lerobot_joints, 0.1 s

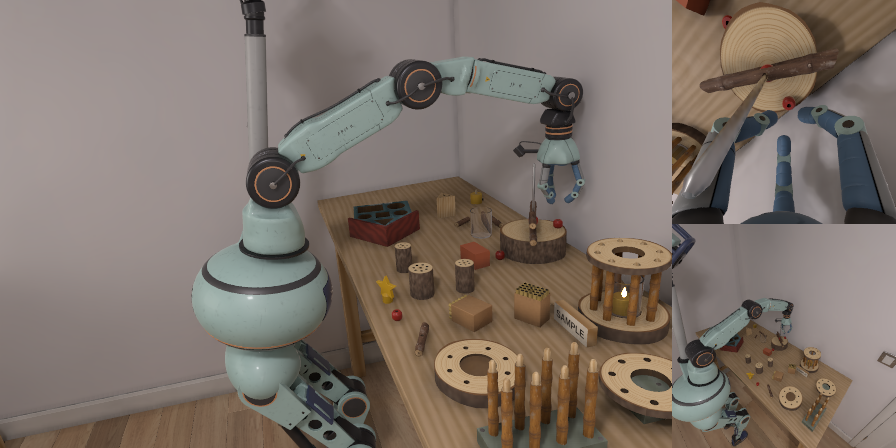R joints -4 50 49 0 72 -21, 651 44 146, 0 0 -100, 91 42 0, 31, tips 0 -17 146, 23 14 146, -23 13 147. Torso joints 261. Base. Camera 82 -1090 584, 1 94 -35, 99 -6 -12
{"j1.pos": -3.7, "j2.pos": 50.4, "j3.pos": 48.6, "j4.pos": -0.3, "j5.pos": 72.3, "j6.pos": -20.8, "grip.pos": 22, "thumb_x.pos": 0.0, "thumb_y.pos": -17.2, "thumb_z.pos": 146.5, "index_x.pos": 22.7, "index_y.pos": 13.6, "index_z.pos": 146.2, "middle_x.pos": -22.8, "middle_y.pos": 13.1, "middle_z.pos": 146.8, "t1.pos": 260.9, "forward.pos": 0.0, "left.pos": 0.0, "turn_left.pos": 0.0}

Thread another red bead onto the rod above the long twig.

{"j1.pos": -3.7, "j2.pos": 50.6, "j3.pos": 48.8, "j4.pos": -0.3, "j5.pos": 71.8, "j6.pos": -20.8, "grip.pos": 22, "thumb_x.pos": 0.0, "thumb_y.pos": -17.8, "thumb_z.pos": 146.5, "index_x.pos": 22.4, "index_y.pos": 13.8, "index_z.pos": 146.3, "middle_x.pos": -22.5, "middle_y.pos": 12.9, "middle_z.pos": 146.7, "t1.pos": 260.9, "forward.pos": 0.0, "left.pos": 0.0, "turn_left.pos": 0.0}
